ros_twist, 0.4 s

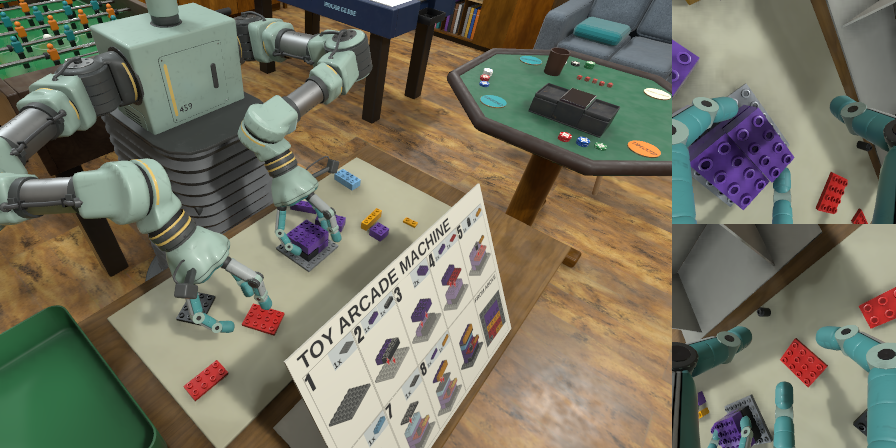R 624 -297 115, 53 24 -82, -75 -33 -58, 63, tips 0 -39 147, 34 20 147, -34 20 147. L 573 -72 66, 60 2 -80, 80 3 60, 87, tips 0 52 146, 44 -27 147, -43 -27 146. Base. Camera 957 -500 656, -45 56 -69, 75 66 5

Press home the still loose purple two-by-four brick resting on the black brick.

right_twist: {linear: {x: 0.000, y: 0.000, z: 0.000}, angular: {x: 0.00, y: 0.00, z: 0.00}}
right_gripper: {position: 0.063}
right_thumb: {thumb_x: 0.000, thumb_y: 0.000, thumb_z: 0.000}
right_index: {index_x: 0.000, index_y: 0.000, index_z: 0.000}
right_middle: {middle_x: 0.000, middle_y: 0.000, middle_z: 0.000}
left_twist: {linear: {x: 0.000, y: -0.003, z: 0.040}, angular: {x: -0.05, y: 0.24, z: 0.00}}
left_gripper: {position: 0.088}
left_thumb: {thumb_x: 0.000, thumb_y: 0.000, thumb_z: 0.000}
left_index: {index_x: 0.000, index_y: 0.000, index_z: 0.000}
left_middle: {middle_x: 0.000, middle_y: 0.000, middle_z: 0.000}
cmd_vel: {linear: {x: 0.000, y: 0.000}, angular: {z: 0.000}}
